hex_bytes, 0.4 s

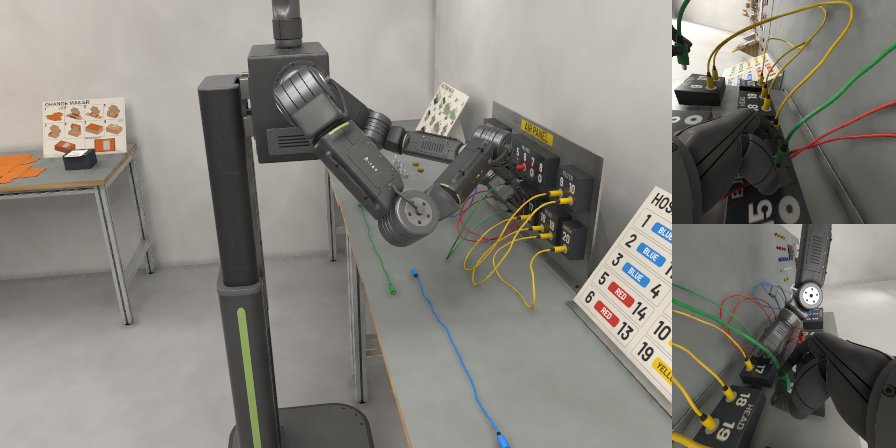R 413 468 1342, 63 77 11, -10 -6 99, 3, tips 13 27 90, 16 48 92, 6 37 55, -8 35 48, -18 35 44. L 468 600 1474, 61 79 4, -15 6 99, 1, tips 13 -29 90, 16 -46 92, 6 -37 53, -9 -36 47, -19 -36 43. Base. Camera 687, -2 38 92, 100 5 0

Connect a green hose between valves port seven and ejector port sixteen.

8027FE7FC800800800FFF8008008008008008008008008008008008008008008007C280D825800800800FFF800800800800800800800800800800800800800800800800800800
